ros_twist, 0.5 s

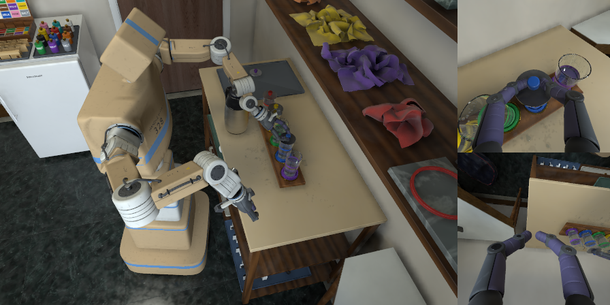R 465 -382 273, 41 14 -90, -33 94 0, 5, tips 0 -11 146, 0 10 147. L 626 56 167, 77 -20 -61, -26 -97 -1, 16, tips 0 16 146, 0 -17 146. Base. Camera 383 -909 1205, -1 64 -77, 100 3 2

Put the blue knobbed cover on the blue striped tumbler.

right_twist: {linear: {x: 0.000, y: 0.000, z: 0.000}, angular: {x: 0.00, y: 0.00, z: 0.00}}
right_gripper: {position: 0.005}
right_thumb: {thumb_x: 0.000, thumb_y: 0.000, thumb_z: 0.000}
right_index: {index_x: 0.000, index_y: 0.000, index_z: 0.000}
left_twist: {linear: {x: 0.000, y: 0.000, z: 0.000}, angular: {x: 0.00, y: 0.00, z: 0.00}}
left_gripper: {position: 0.041}
left_thumb: {thumb_x: 0.000, thumb_y: 0.037, thumb_z: 0.004}
left_index: {index_x: 0.000, index_y: -0.040, index_z: 0.006}
cmd_vel: {linear: {x: 0.000, y: 0.000}, angular: {z: 0.000}}
